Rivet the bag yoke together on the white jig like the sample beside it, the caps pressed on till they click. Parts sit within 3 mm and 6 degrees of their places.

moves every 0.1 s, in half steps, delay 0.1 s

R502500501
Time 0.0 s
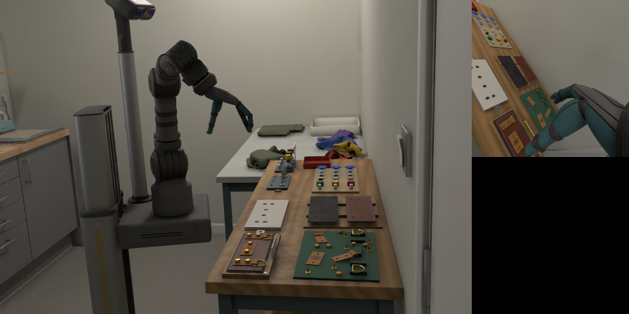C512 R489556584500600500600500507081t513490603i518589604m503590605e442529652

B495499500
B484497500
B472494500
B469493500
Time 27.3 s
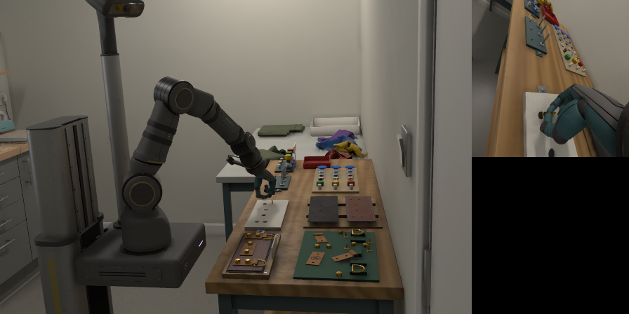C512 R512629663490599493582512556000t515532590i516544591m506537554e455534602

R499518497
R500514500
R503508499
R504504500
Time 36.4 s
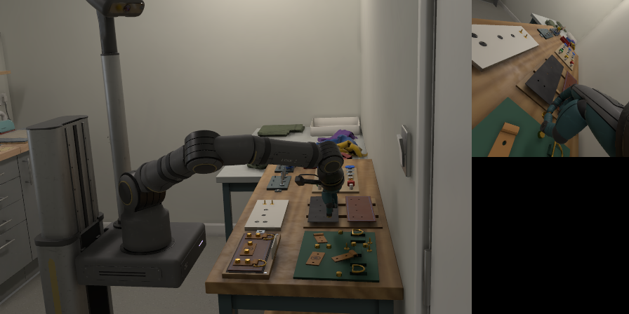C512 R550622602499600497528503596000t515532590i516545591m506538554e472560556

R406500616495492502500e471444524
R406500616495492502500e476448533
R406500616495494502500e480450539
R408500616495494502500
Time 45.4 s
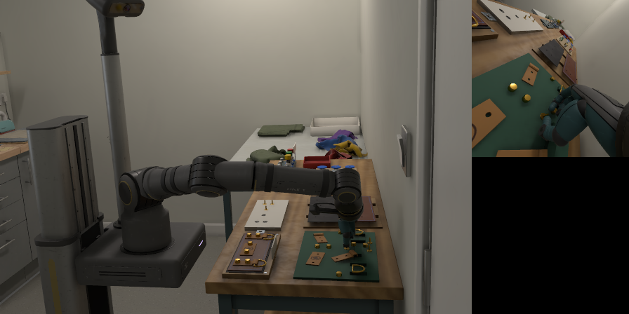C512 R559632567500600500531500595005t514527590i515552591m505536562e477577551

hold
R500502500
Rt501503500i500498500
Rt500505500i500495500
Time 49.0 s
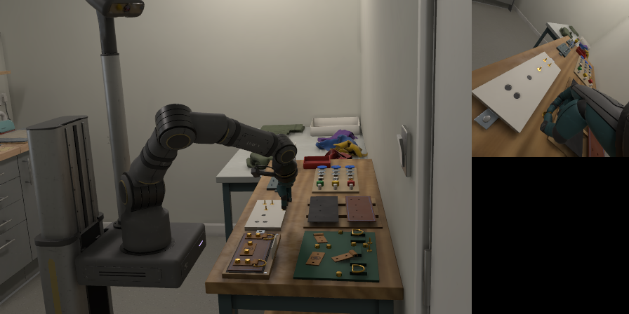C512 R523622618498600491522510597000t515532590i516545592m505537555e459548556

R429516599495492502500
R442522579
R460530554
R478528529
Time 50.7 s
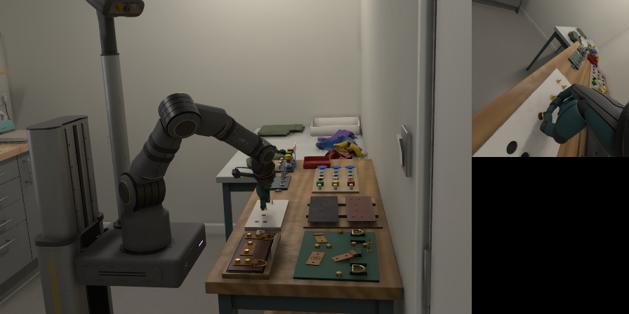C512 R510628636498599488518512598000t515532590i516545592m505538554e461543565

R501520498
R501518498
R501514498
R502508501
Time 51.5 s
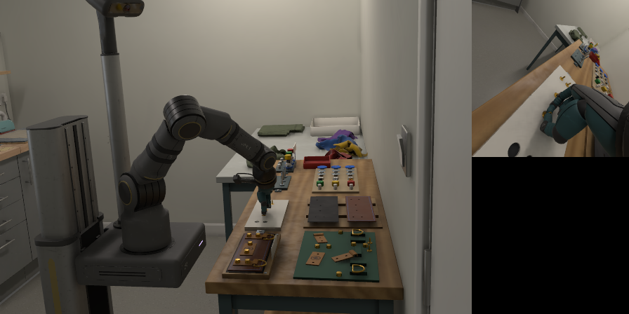C512 R511632637498599488518512598000t515532590i516544591m505538554e464544566

R499502497514500498500
R500500496514500498500
Rt500503499i500498499
Rt500501500i500499500
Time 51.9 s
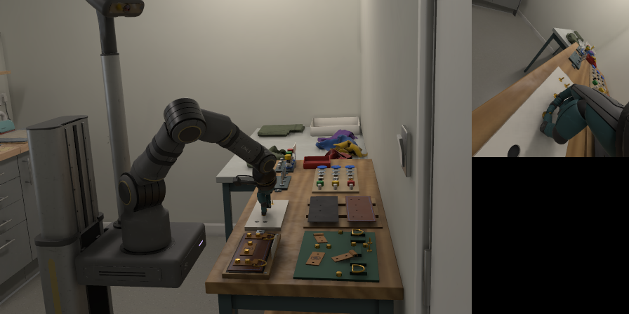C512 R511632637499600493518507598000t515531590i516544591m505538554e463546563

Rt500499500i500501500
Rt500498500
Rt500498500i500502500
Rt500497500i500503500
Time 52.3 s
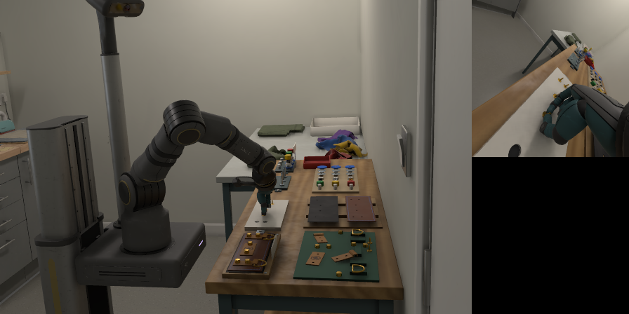C512 R511632637499600495518505598000t514530591i516545591m505538554e463547562

Rt500496500i500504500
Rt500497500i499505500m500499503
Rt500499500i499504500m500500505
Rm500499506
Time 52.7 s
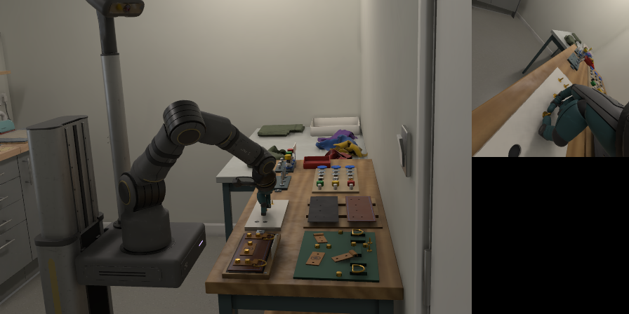C512 R511632637499600495518505598004t514526591i516550591m505537556e463547562

Rm500500505
Rm500500502
Rm500500502
hold
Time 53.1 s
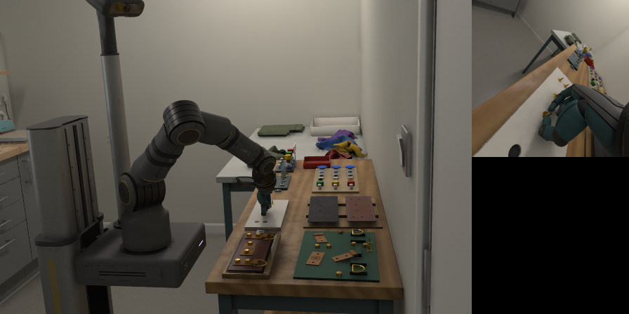C512 R511632637499600495518505598005t514527591i515552592m505536562e463547562

hold
R504480495
R510460487
R526444466500502500500
R544442441499504497500
R564454417500510496500
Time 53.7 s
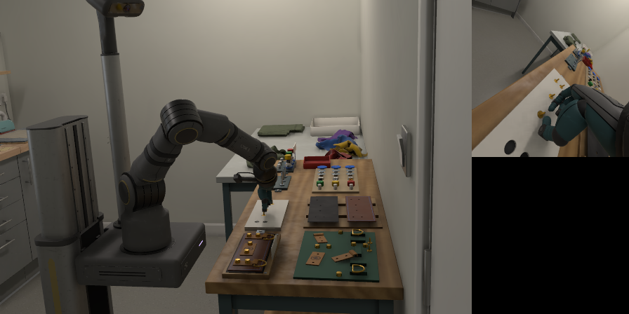C512 R512628635499600495518505598005t514527591i515552592m505536562e461546561

R577470403499516493500
R583486395500520491500
R584494391498520490500
R585498389500518491500
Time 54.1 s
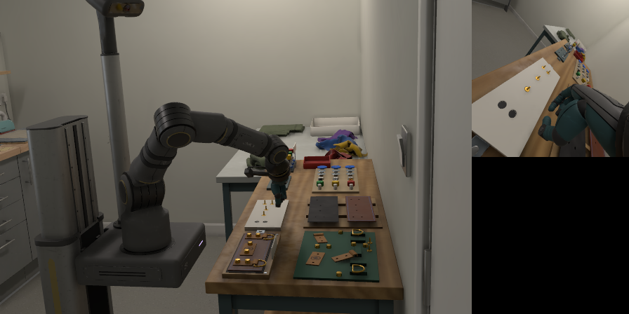C512 R525622619502600495527504596005t514527591i515552592m505536562e458548555

R584500391499516493500
R584500391499516493500
R586500392497516492500
R587500390497516492500
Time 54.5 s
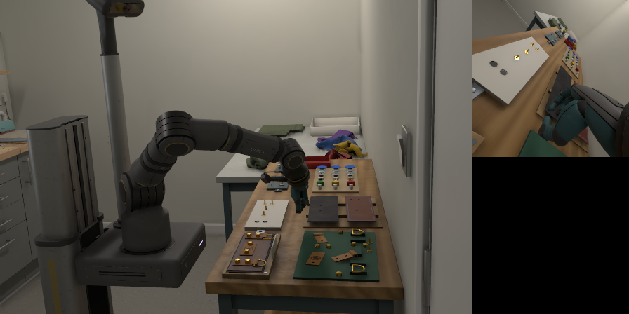C512 R539622602506600494535503593005t514527591i515552592m505536562e460553551

R584500391497516492500
R584500391500516491500
R584500391500516491500
R584500391498518490500
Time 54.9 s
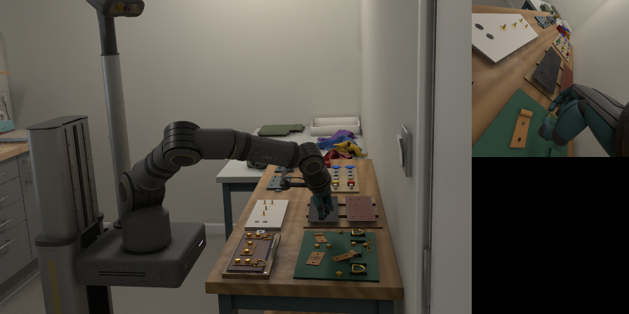C512 R552622585509599493544502590005t514527591i515552592m505536562e465560549

R584502393498520490500
R578506401498518490500
R568514412499514493500
R552522434
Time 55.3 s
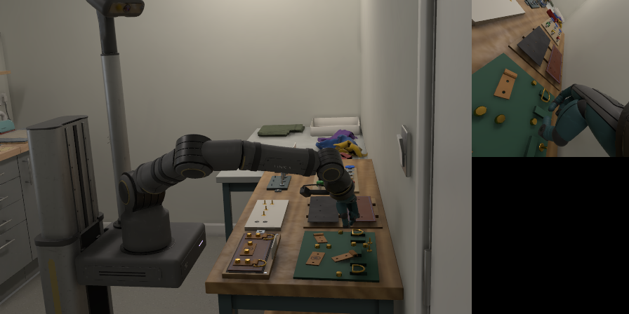C512 R564622570513599492551501586005t514527591i515552592m505536562e470565549

R535526457
R519520478
hold
R502504496
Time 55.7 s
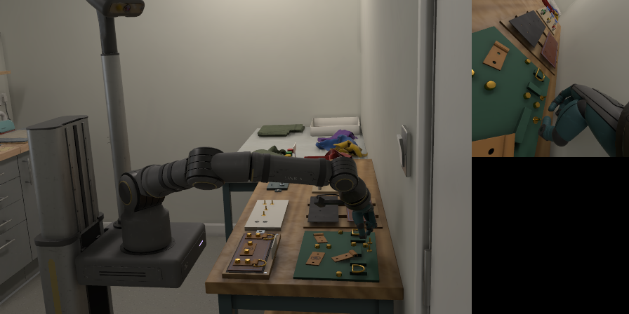C512 R571626562514599491554500584005t514527591i515552592m505536562e476573551

hold
hold
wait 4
R503510499
R505522498
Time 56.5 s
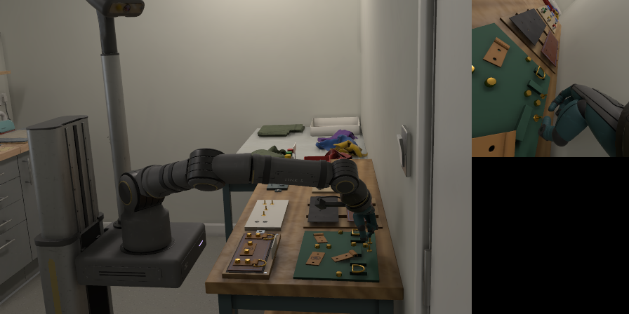C512 R572626561514599491554500584005t514527591i515552592m505536562e476573551

R505530498
R505532498
R505526498
R503520499
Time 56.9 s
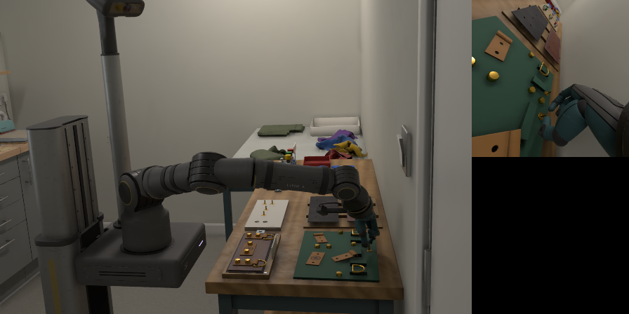C512 R572631561514599491554500584005t514527591i515552592m505536562e477575551

hold
R500508500
hold
Rt500503500i500497500
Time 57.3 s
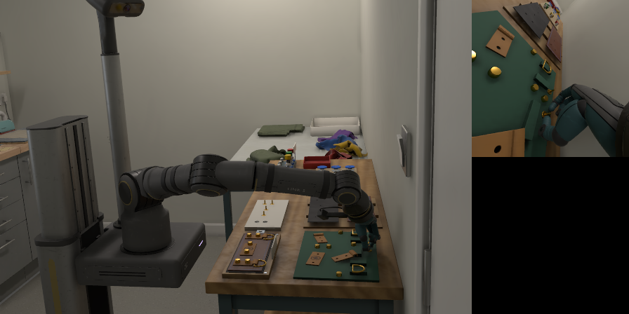C512 R573633561514599491554500584005t514527591i515552592m505536562e477577551

Rt500505500i500495500
hold
Rt500504500i500495500
Ri500495500
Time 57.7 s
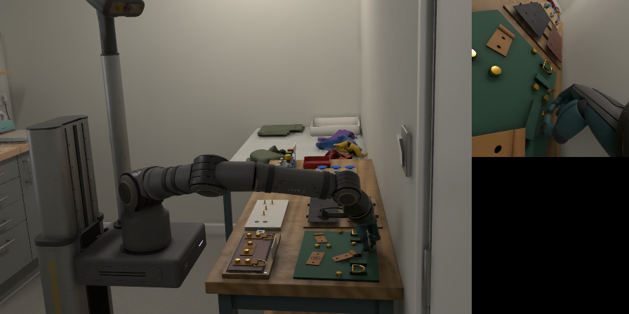C512 R573633561514599491554500584000t514531591i515547592m505536562e477577551

Rt500503500
Rt500500499i500499499
Rt501503497i501497497m500500498
Rm500500497
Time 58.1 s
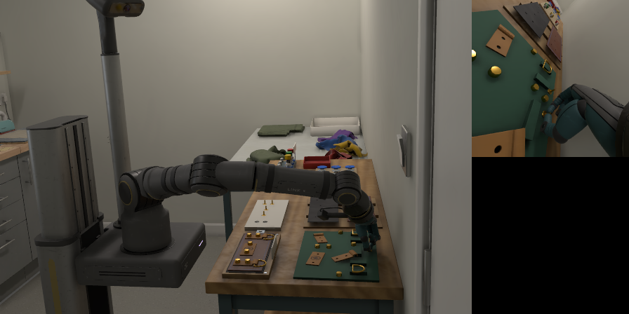C512 R573633561514599491554500584000t514532590i516545592m505536562e477577551

Rt501504498i501496498
Rm500500497
hold
Rm500500497
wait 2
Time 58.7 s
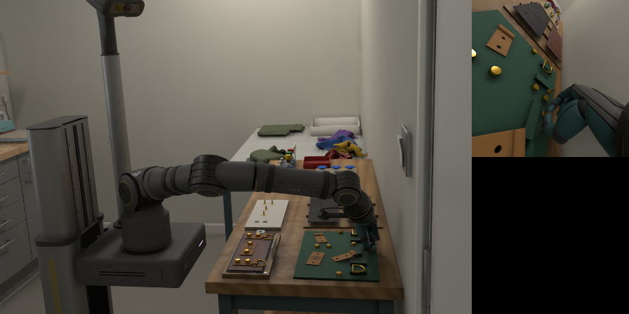C512 R573633561514599491554500584000t515532590i516545591m505536556e477577551

R500496500m500501498
R498490499
R497474503
R489458510
R472444527
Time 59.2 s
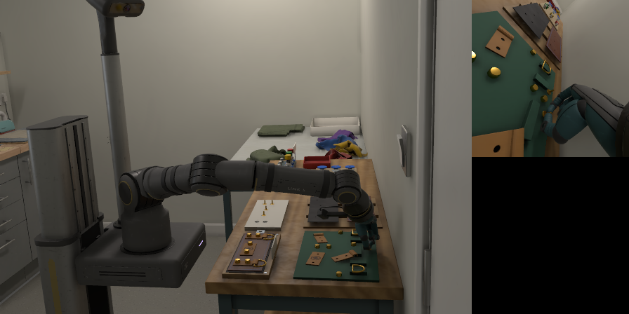C512 R572631561514599491554500584000t515532590i516545591m505537555e476575551

R453440547498496499500e452440480
R434452564497484501500e444438479
R419470577495470502500e447446482
R409486589494464504500e449450488
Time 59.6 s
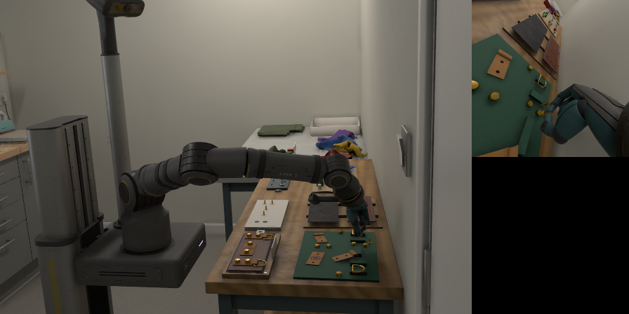C512 R567623567515598490553501585000t515532590i516545591m505537555e471568549

R402496596494462504500
R395498602495464502500
R392500603495466502500
R391500604495466502500
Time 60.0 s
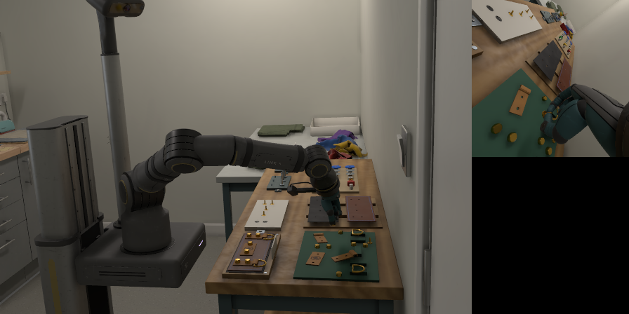C512 R550622583516598489533505594000t515532590i516545591m505538555e460558547

R393500605494468504500
R393500605494466504500
R394500603494466504500
R398502599494464504500
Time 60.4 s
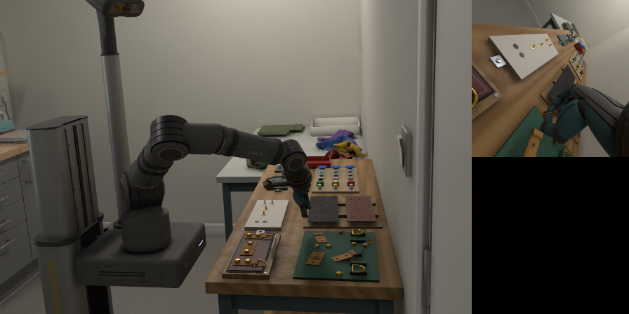C512 R533621600517598489516509598000t515532590i516545591m505538555e454550549

R402504594495462502500
R411510585497468503500
R422518575497476503500
R442526555499486502500
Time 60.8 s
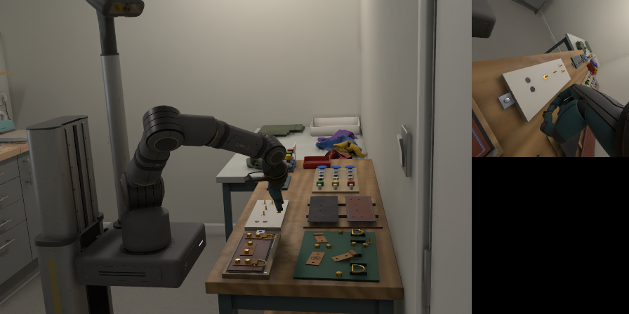C512 R518622615519598489497512599000t515532590i516545591m505538555e452547552

R461532537
R480526520
hold
hold
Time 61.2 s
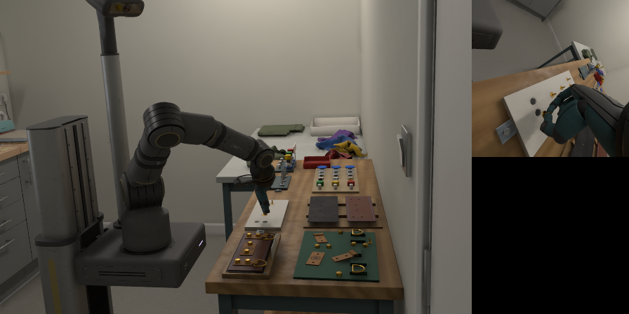C512 R511627621519598489492512599000t515532590i516545591m505537555e453546554

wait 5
R501500498
hold
hold
R503508499
R503516499
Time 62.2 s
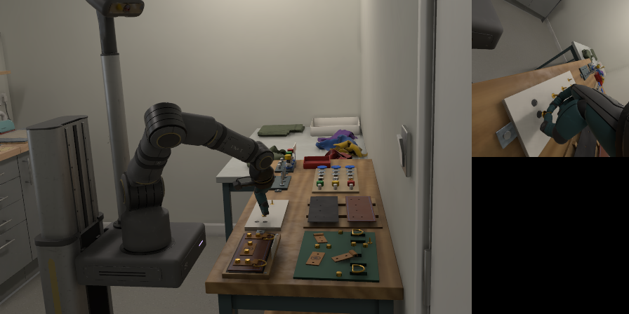C512 R511627621518598489492512599000t515532590i516545591m505537555e453546554

R502520501
R502520501
R500518500
R500514500
